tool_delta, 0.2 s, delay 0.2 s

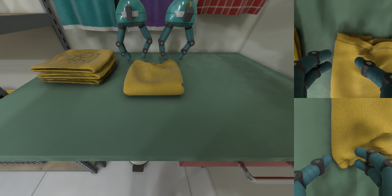R 97 129 382, -4 100 -2, -100 -4 -3, 39, tips 0 -29 145, 12 28 147, -12 27 147. L -42 129 387, 5 100 -3, 100 -5 0, 39, tips 0 29 145, 12 -27 147, -12 -27 146. Base. Head 0 42. Camera 1046, 0 67 74, 100 0 0

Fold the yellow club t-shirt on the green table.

R502499521499498500501t500500501i500500500m500500500 L502500524499502500501t500500500i500500500m500500500 B500500500 E499500
